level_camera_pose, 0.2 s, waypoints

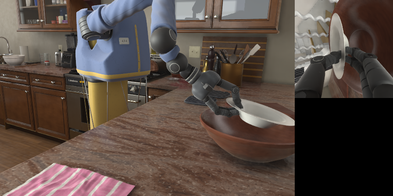R 318 255 848, 81 58 -8, -58 81 7, 0, tips 0 -11 177, 15 10 178, -15 10 177. Camera 425, 0 25 97, 100 -1 0
R580564462581558492442581507000t500500500i500500500m500500500

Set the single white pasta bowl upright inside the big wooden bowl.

R579580461570571492429570508000t500529482i500480491m500481492
